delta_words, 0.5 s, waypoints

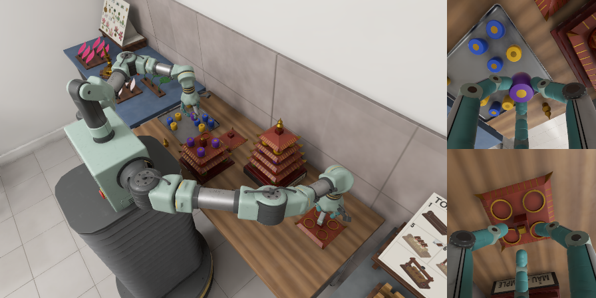R 330 1031 581, 0 100 0, -99 0 11, 45, tips 0 -31 146, 27 15 146, -26 15 146. L -215 980 1159, 1 100 1, 51 0 -86, 30, tips 0 23 146, 20 -11 146, -19 -11 146. Base. Camera 1118, -4 73 68, 100 6 0

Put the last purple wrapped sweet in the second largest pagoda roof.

R right 0 open 1t500500500i501500500m500500500 L right 51 up 41 near 115 tipaway 0 close 15t500483492i478512488m522512487 B500500500
